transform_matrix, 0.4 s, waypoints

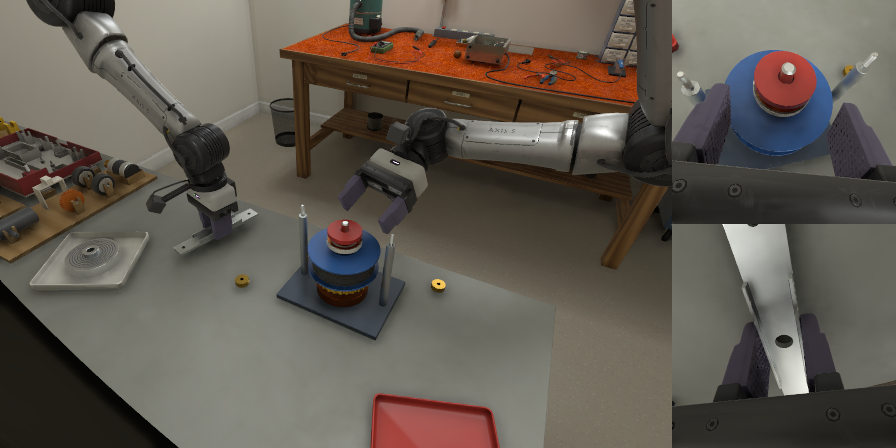R 157 -263 35, 0 0 -100, -5 -100 0, 28. L 54 27 158, 88 -8 -47, -10 -100 -1, 78. Base. Camera 494 321 531, -62 -50 -61, -64 77 2
right matrix: 0.999 -0.047 0.003 0.157 -0.047 -0.999 0.003 -0.263 0.003 -0.003 -1.000 0.035; gripper: 0.028
left matrix: 0.466 -0.097 0.880 0.054 -0.051 -0.995 -0.083 0.027 0.883 -0.006 -0.469 0.158; gripper: 0.078
base: 0.000 0.000 0.000

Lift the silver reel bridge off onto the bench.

right matrix: 0.999 -0.047 0.004 0.158 -0.047 -0.999 0.003 -0.263 0.003 -0.003 -1.000 0.021; gripper: 0.000
left matrix: 0.465 -0.096 0.880 0.088 -0.050 -0.995 -0.082 0.023 0.884 -0.006 -0.468 0.147
